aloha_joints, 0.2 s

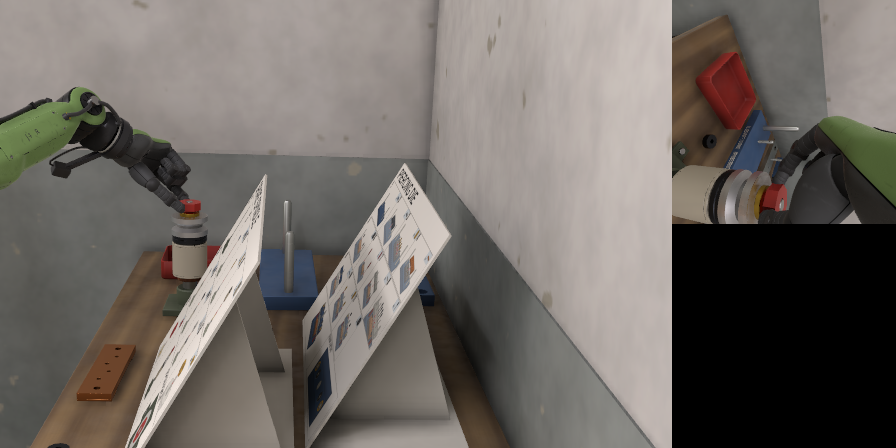R joints -12 34 117 -53 -20, 473 -369 184, 34 -65 -68, 89 46 1, 15, tips 21 25 124, 23 64 124, 6 45 63, -10 43 56. Torso joints 886. Base. Camera -556 -1371 518, 80 55 -25, 57 -82 3
[-0.203, 0.586, 2.041, -0.924, -0.353, 0.15, 0.021, 0.025, 0.124, 0.023, 0.064, 0.124, 0.006, 0.045, 0.063, -0.010, 0.043, 0.056, 0.886, 0.000, 0.000, 0.000]

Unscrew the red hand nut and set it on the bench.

[-0.203, 0.596, 2.019, -0.902, -0.354, 0.00, 0.014, 0.053, 0.114, 0.020, 0.038, 0.113, 0.006, 0.045, 0.063, -0.010, 0.043, 0.056, 0.886, 0.000, 0.000, 0.000]
